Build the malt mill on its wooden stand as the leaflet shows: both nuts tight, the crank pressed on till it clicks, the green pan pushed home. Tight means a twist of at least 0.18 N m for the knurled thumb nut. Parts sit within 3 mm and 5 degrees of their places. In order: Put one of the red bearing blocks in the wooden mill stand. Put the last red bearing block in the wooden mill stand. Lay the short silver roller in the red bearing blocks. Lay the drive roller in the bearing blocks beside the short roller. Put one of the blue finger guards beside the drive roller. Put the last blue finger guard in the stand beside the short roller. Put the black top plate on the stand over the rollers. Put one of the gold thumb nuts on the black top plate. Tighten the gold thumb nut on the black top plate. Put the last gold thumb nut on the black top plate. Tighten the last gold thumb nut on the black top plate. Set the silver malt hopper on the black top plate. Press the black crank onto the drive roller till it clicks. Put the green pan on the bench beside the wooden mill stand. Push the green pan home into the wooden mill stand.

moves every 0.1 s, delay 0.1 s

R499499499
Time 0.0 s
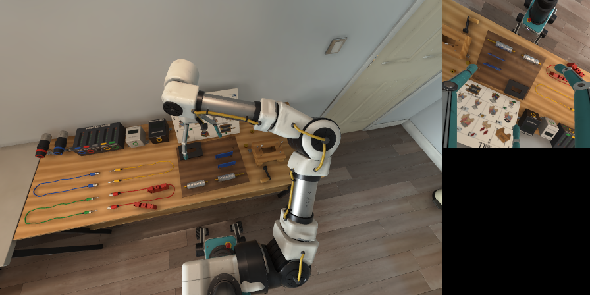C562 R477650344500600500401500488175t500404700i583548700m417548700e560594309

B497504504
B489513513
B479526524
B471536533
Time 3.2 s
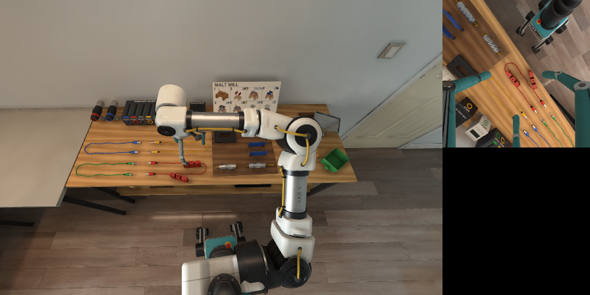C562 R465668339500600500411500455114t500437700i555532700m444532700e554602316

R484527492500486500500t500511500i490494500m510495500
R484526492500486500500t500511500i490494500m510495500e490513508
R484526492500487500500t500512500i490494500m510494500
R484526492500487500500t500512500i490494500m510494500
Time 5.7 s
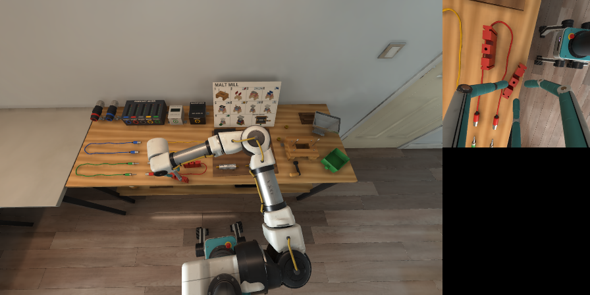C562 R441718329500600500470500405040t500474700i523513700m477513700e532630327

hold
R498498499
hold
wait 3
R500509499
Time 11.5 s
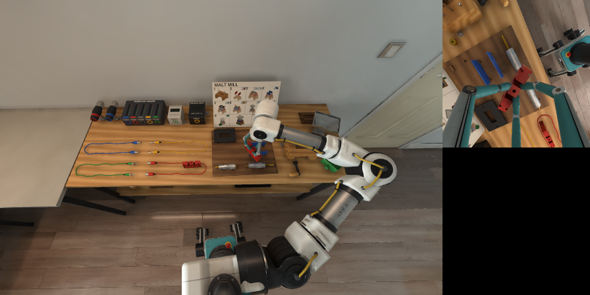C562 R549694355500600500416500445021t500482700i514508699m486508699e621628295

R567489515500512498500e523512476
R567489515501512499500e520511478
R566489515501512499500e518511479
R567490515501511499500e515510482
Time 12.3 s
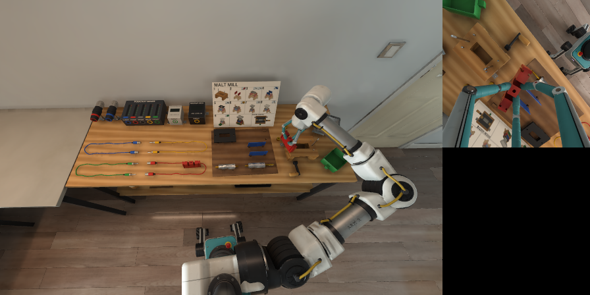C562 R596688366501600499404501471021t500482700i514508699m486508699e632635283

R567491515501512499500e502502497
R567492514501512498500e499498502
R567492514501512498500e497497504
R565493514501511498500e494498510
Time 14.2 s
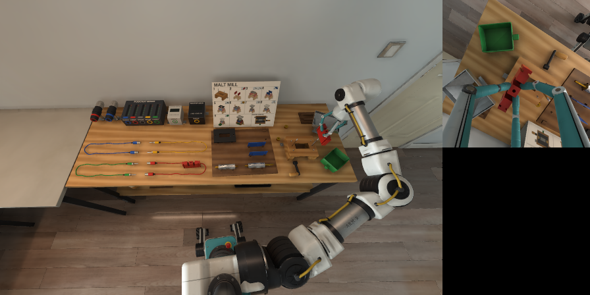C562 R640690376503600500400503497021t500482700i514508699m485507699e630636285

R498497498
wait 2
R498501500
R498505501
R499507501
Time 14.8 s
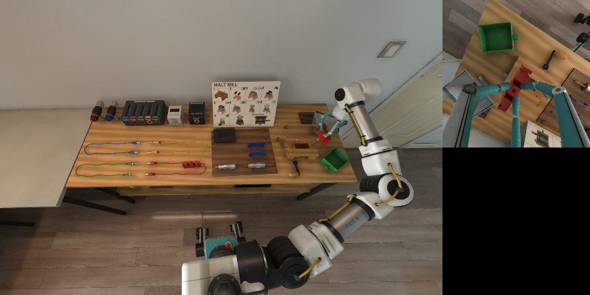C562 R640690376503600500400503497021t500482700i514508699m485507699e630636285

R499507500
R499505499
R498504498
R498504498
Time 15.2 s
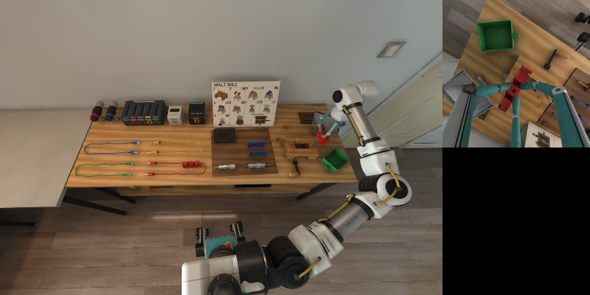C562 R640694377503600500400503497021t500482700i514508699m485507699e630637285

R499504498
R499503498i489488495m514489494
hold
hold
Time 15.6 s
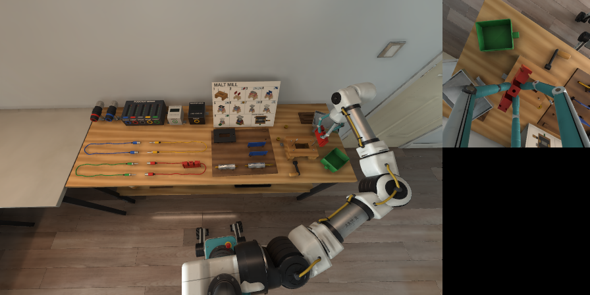C562 R640696377503600500400503497021t500482700i514507699m486507699e631638285

hold
R499502499500501500500
R498506499499502500500
R498508499
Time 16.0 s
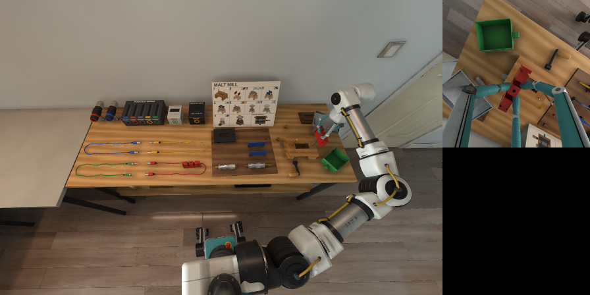C562 R640697377503600500400503498021t500482700i514507699m486508699e631638285

R498506499i488490495
R499502498
hold
R499500498
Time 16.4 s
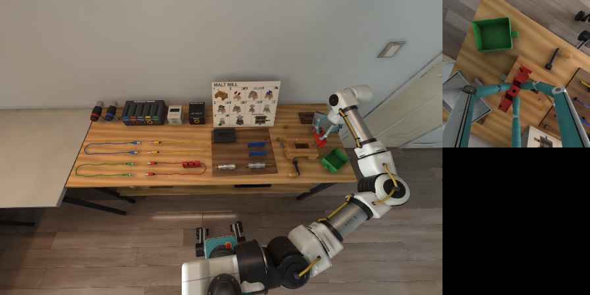C562 R640699377503600499400503499021t500482700i514507699m486508699e631639286

hold
hold
R500496499
R500494500
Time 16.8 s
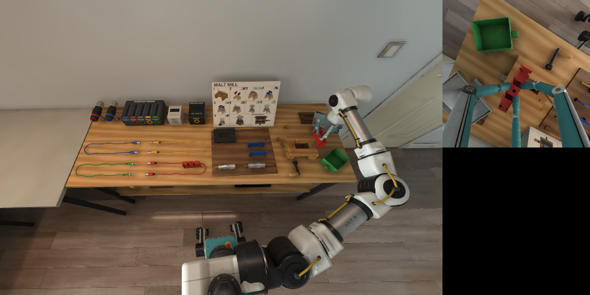C562 R640700377503600499400503499021t500482700i514507699m486508699e631639285

hold
R499497499
R497499497m513488494
R496499495
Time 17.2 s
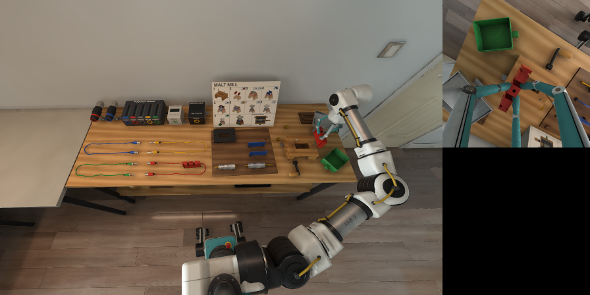C562 R640699377503600499400503499021t500482700i514507699m486508699e631639286

R496498495
hold
R498497499
R499498500
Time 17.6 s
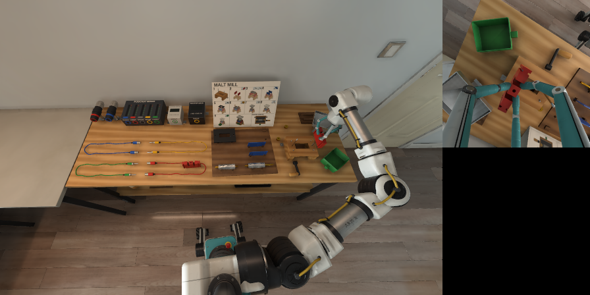C562 R640699377503600499400503499021t500481700i514507699m486507699e631639285

hold
hold
hold
R499509498
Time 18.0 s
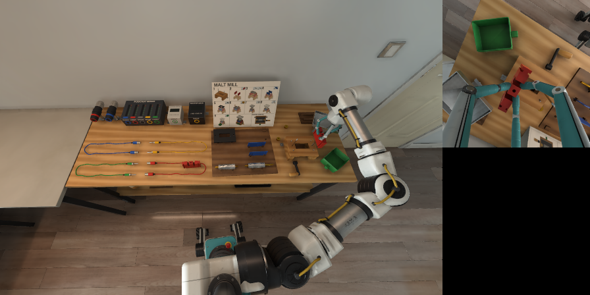C562 R640699377503600499400503499021t500482700i514507699m486507699e631639285

R499520498
R500529498500500501500e500507502
R499530499i487491494m512488494
R499525499500500501500
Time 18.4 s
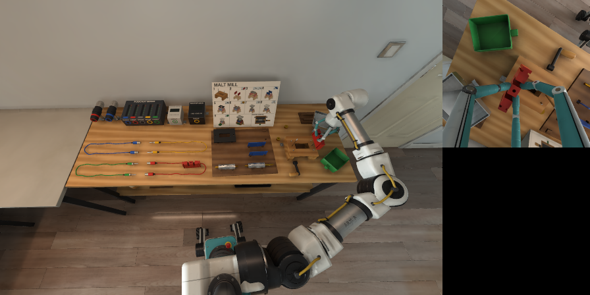C562 R640707377502600499400502499021t500482700i514507699m486507699e632641285

R499519498
R499514499
R499510498
R498506498
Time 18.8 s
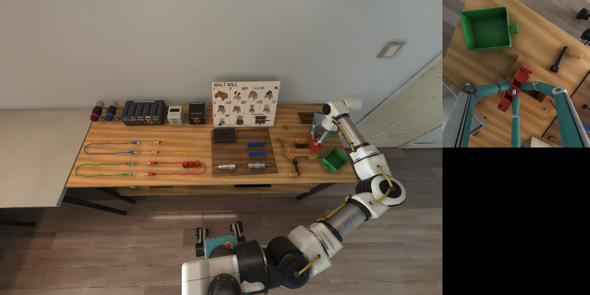C562 R640715377502600499400502499021t500482700i514508699m485507699e632643285

hold
hold
Ri488490495
hold
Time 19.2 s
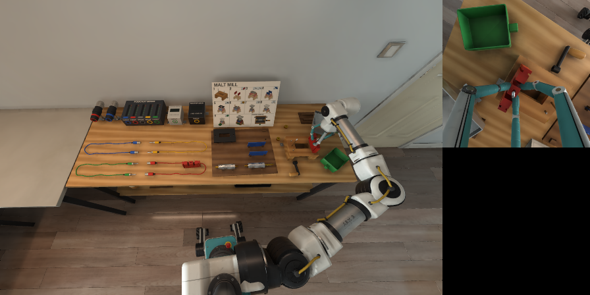C562 R640716377502600499400502499021t500481700i514507699m485507699e632644285

hold
R499499499t500508498i494495498m507494498
Rt500501500i500501500m500500501
Rt500499500i501501500m499501500
Rt500499500i501501500m498501500
Rt500498499i502501499m498501499
Rt500498500i502501500m498501500
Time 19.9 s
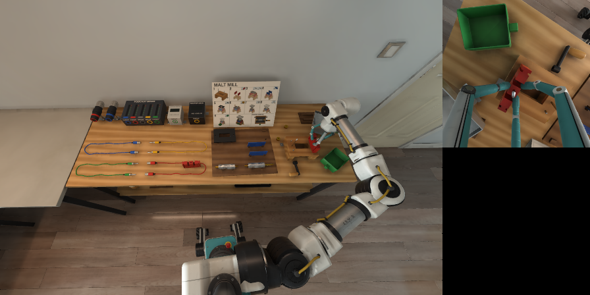C562 R640716378502600499400502499026t500479700i516509699m483509700e632644285

R499498498t500495500i505503500m496503500
Rt500497500m496503500
hold
hold
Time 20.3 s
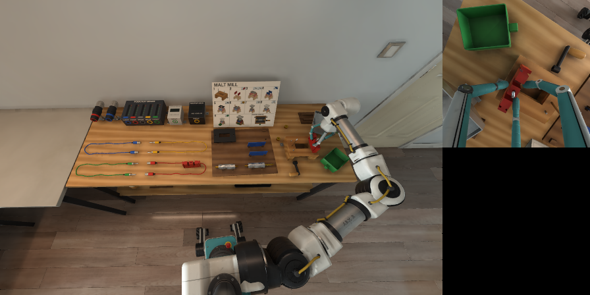C562 R640716377502600499400502499035t500475700i520511699m479512699e632644285

R499492499i501501500
R499481499
R497469498500501500500
R495462497500503500500
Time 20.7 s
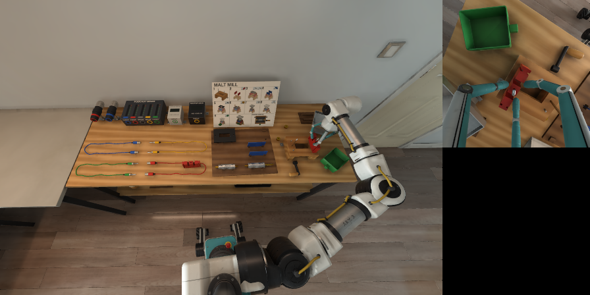C562 R640711377501600499400501499036t500475700i521512699m479512699e632643285

R485462495500507500500
R468466493500510500500e498489499
R450473491500513500500e499490497
R437479489500515500500e499492498
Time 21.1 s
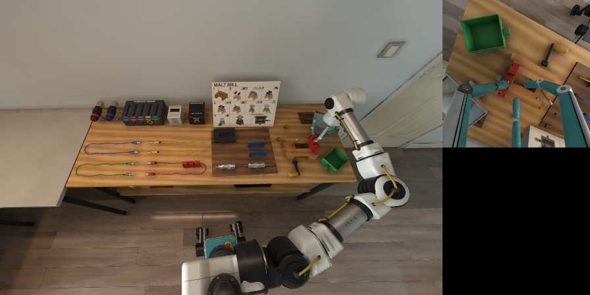C562 R631700376501600499400502509036t500475700i521512699m479512699e632639284

R431485488500516500500m500501500e497492503
R428488488500516500500
R427490488500516501500
R426492488500516501500
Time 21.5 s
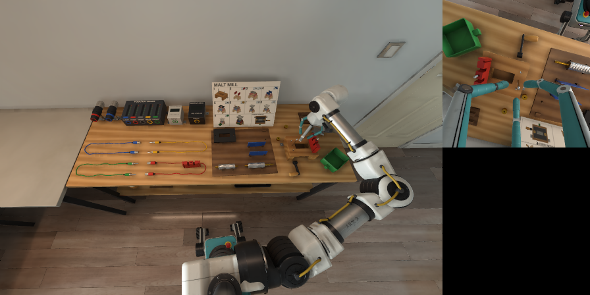C562 R608696373502600499404502528037t500475700i521512699m479513699e631636285

R426495488500517501500e489490513
R427496488500517501500e487489515
R427497487500517501500m499500500e484486517
R427498488500516501500e482488519
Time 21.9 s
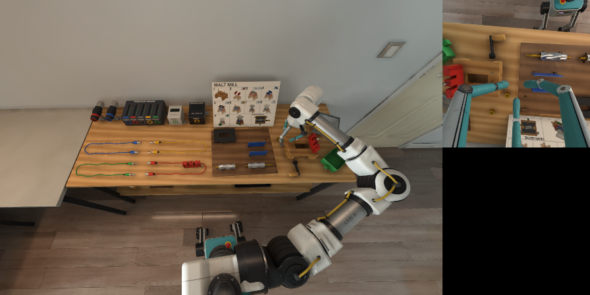C562 R583695369501600499411502546037t500475700i521512699m479513699e627632290

R426499488500516501500e478486522
R426499489500516501500e475486524
R427500488500517501500e473485524
R427501488500517501500e470486525
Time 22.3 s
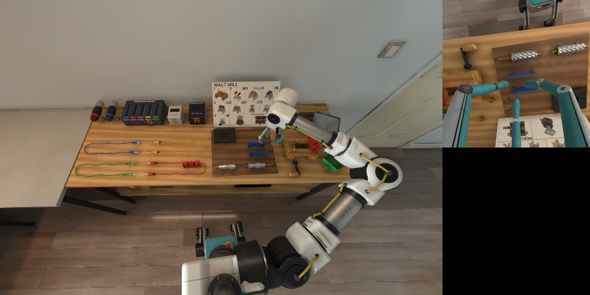C562 R558695366501600499422501563037t500475700i521512699m478513699e618626298

R427502488501517501500t500499500i501501500e466486526
R427503489501516501500e463486526
R427504489500516501500e460487526
R427504488500516501500e457489526
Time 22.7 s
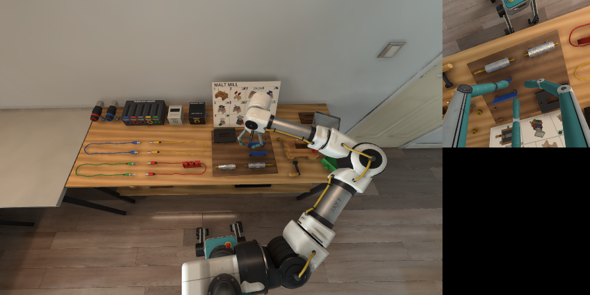C562 R533696362501600500436501577038t500474700i522513699m478513699e605621307

R427506488500516501500e455491525
R427507488500516501500e450490524
R427507489501517501500m499501500e448491522
R427508489501517501500e446493520
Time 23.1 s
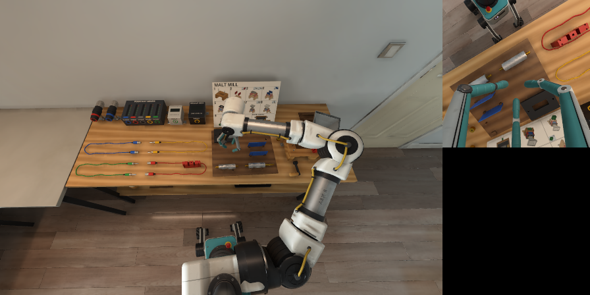C562 R505699359500600500454500589039t500474700i522513699m478513699e588616316

R427510488500516501500e443497519
R428511489500516501500e440499517
R429513489500516500500e439501514
R429515489501516500500e438505512
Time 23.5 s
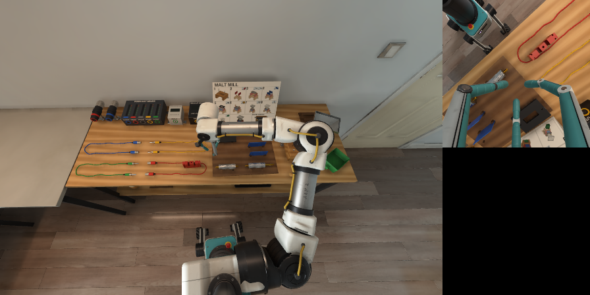C562 R484703356500600499470501595039t500474700i522513699m477513699e567615322

R431520489501516500500e439508509
R434526489500516501500e441512507
R447530491500514501500
R465533494500510501500
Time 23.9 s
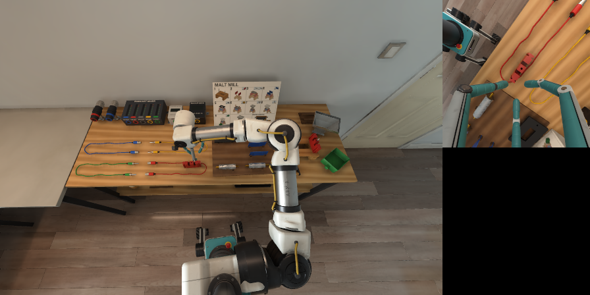C562 R462711353501600499488501599039t500474700i522513699m477513699e547618325

R482528496501506501500
R493517498
hold
hold
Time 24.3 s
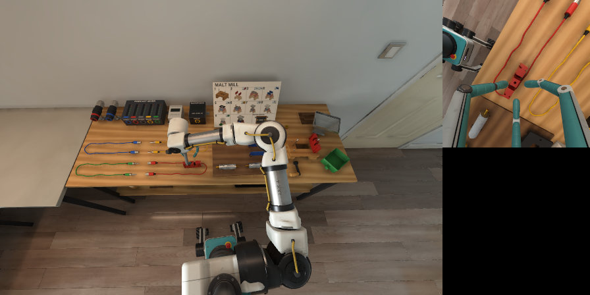C562 R458718352500600500493500600039t500474700i522513699m477513699e543621326

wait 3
R500500499
hold
hold
R500510500
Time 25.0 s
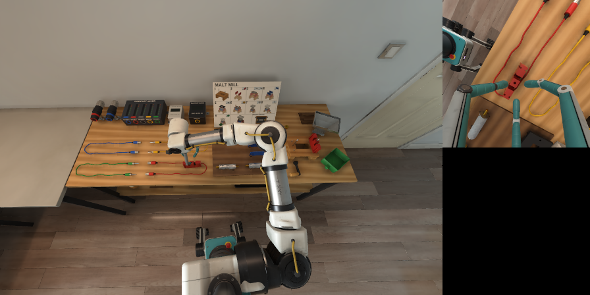C562 R458719352500600500493500600039t500474700i522513699m477513699e543621326

R500520500500500499500
R501527500e495512504
R501527500e496513504
R500525499e497513504
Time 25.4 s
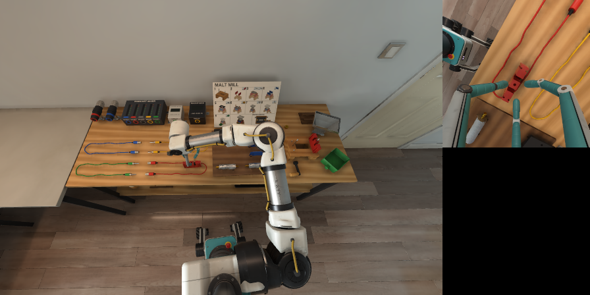C562 R458725352500600499493501600039t500474700i522513699m477513699e542625327

R500523498e497514504
R499516499
hold
hold
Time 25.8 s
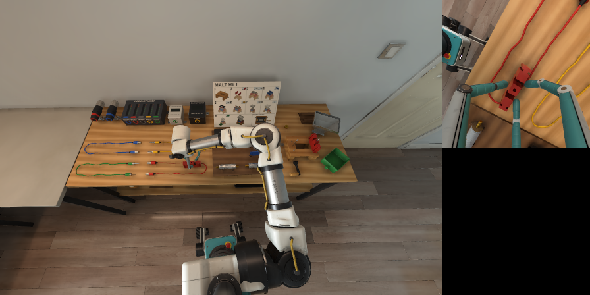C562 R458733353500600500493500600039t500474700i522513699m477513699e541629328

R500500499t500503500i498499500m502498500
Rt500505500i496497500m504497500
Rt500505500
Rt500505500i496498500m504498500
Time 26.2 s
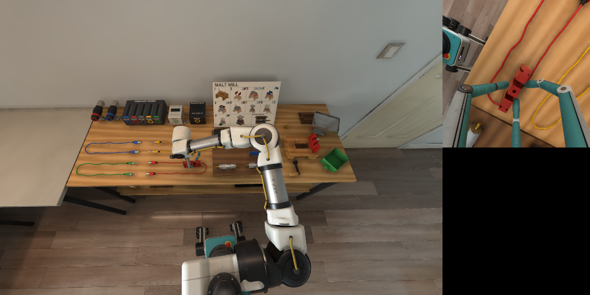C562 R458734353500600500493500600033t500478700i520511699m480512699e541629329

Rt500505500i496498500m504498500
Rt500501500i496498500m504498500
Ri496498500m504497500
Ri500499500m504497500
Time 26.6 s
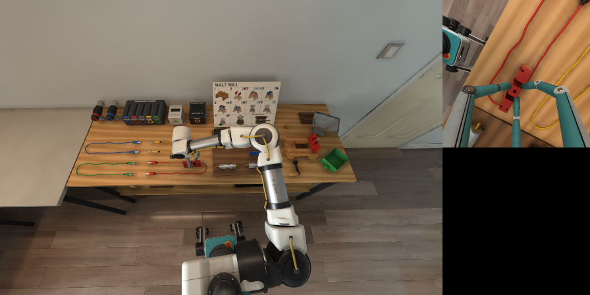C562 R458734353500600500493500600025t500480700i516509700m484510700e541629329

Rm504497500
Rt500505499i495497499m504498499
Rt500509497i488494496m508495496
Rt500511497i487493496m510494496
R499498499m510494496
R499492499t500509497
R499486499
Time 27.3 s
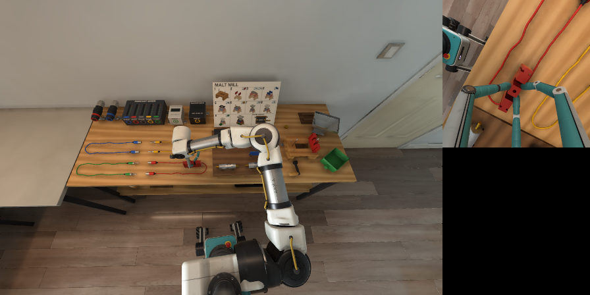C562 R458734353500600500493500600021t500482699i514509700m486508699e541629329

R499481499i489492495m511493496
R499481498t500510497i488491495
R499486499t500511497i486490495m513492495
Rt500513496i485490494m515491494
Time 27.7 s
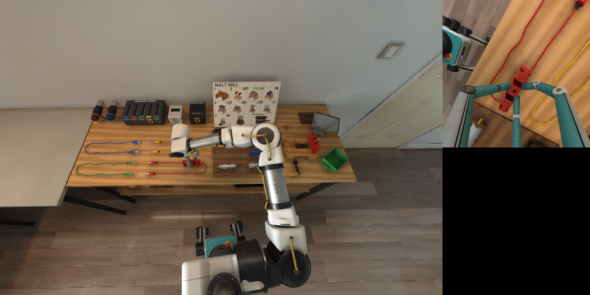C562 R458728353500600500493500600021t500482699i514509699m486508699e542626328

hold
R499497499i485489494m514491494
Ri494490497m508489496
hold
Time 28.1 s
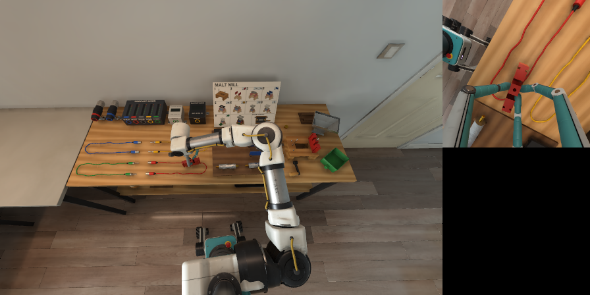C562 R458727353500600500493500600016t500481699i508508698m491509698e542626328

R502491499500499500500t500513496i496489497m507488496
R508479500500496500500
R521468502500492500500e521485497
R537463505500488500500i496489497m506488496e538482495
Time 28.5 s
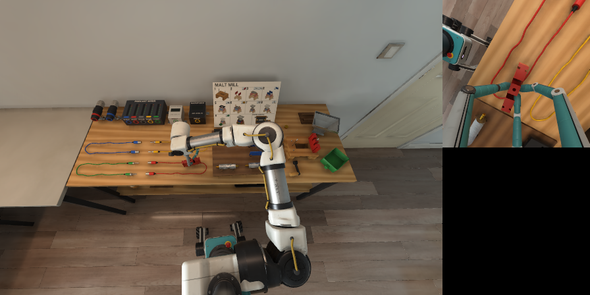C562 R460724353500600500491500600016t500481699i509507698m490508698e546624327

R551464508500485500500e550484494
R559468509500484500500e556488493
R562472509500483499500i497490497m506488496
R563475510500483499500
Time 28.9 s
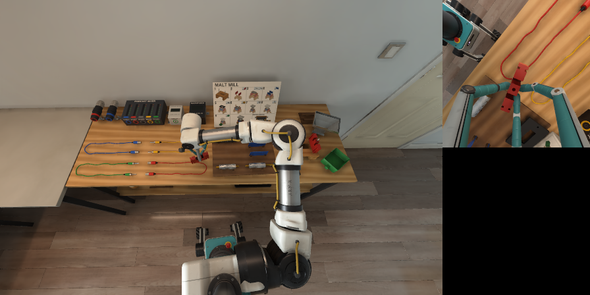C562 R477712356500600500474500596016t500480700i509507698m490507698e564617324

R565478510499484499500i498490497m505488496
R565480510499484500500t500515495i499490498e557502485
R566481510499484499500e554501482
R566482509500483499500e552503480
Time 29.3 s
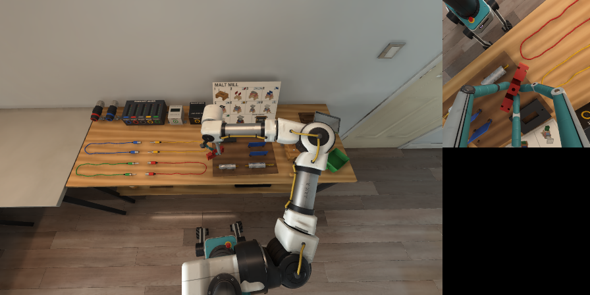C562 R499705360500600500455500589016t500479700i509506697m490506698e584618319

R566483510500483499500e547506481
R566484511500483499500e545508480
R566484510499484498500
R566485510499484498500
